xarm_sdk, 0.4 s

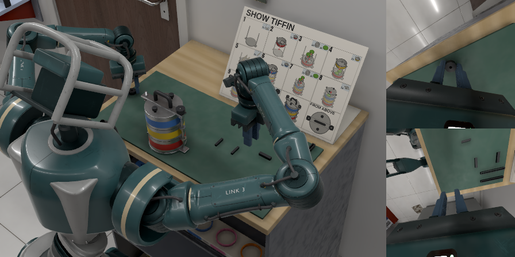R 390 -240 198, 0 0 -100, 100 -1 0, 20. L 498 317 25, 1 0 -100, 76 -65 1, 25. Base. Camera -457 -809 1177, 55 49 -68, 63 -77 -6
right.set_servo_cartesian([390.0, -240.3, 198.2, 179.9, 0.0, 89.7])
right.set_gripper_position(155)
left.set_servo_cartesian([497.8, 316.8, 24.7, 179.5, -0.2, 49.6])
left.set_gripper_position(196)
base.move(0.0, 0.0, 0.0)

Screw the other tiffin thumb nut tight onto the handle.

left.set_servo_cartesian([492.8, 309.0, 55.8, 179.6, -0.2, 51.6])
left.set_gripper_position(107)
base.move(0.0, 0.1, 0.0)
